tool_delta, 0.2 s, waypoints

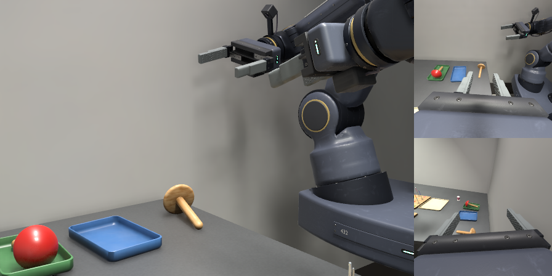R 30 16 1038, -79 20 -58, -62 -22 75, 110. L 114 27 647, -48 34 81, 86 -1 51, 46. Camera 307, 0 16 99, 100 0 0

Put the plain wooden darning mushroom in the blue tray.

R501501500500500500500 L497502553498488501490
